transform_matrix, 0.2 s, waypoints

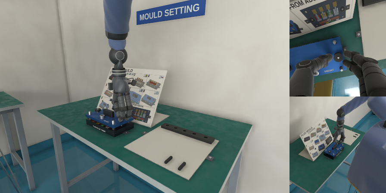R 661 -189 861, 0 -1 -100, 2 -100 1, 30, tips 0 -27 177, 15 26 178, -15 26 178. Base. Camera 378 -854 1136, 51 82 -26, 85 -53 -1
matrix: 1.000 0.017 -0.002 0.661 0.017 -1.000 -0.010 -0.189 -0.002 0.010 -1.000 0.861; gripper: 0.030; thumb: 0.000 -0.027 0.177; index: 0.015 0.026 0.178; middle: -0.015 0.026 0.178
base: 0.000 0.000 0.000

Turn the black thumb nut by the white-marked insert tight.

matrix: 0.914 0.406 0.001 0.660 0.406 -0.914 -0.009 -0.189 -0.002 0.008 -1.000 0.860; gripper: 0.025; thumb: 0.000 -0.023 0.177; index: 0.015 0.021 0.178; middle: -0.015 0.021 0.178
